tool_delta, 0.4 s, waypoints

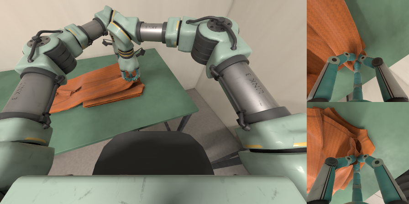R -117 360 436, -6 98 17, 31 18 -93, 4, tips 0 -14 144, 8 1 146, -8 0 146. L -175 360 613, 3 96 28, -32 -25 91, 4, tips 0 5 146, 11 -7 144, -10 -7 146. Base. Head 0 52. Camera 1274, 0 79 61, 100 0 0

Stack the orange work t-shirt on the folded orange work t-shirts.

R505510540495500500534t500526483i462482462m537483463 L500488540502501500534t500469475i467521469m536522466 B500500500 E499500
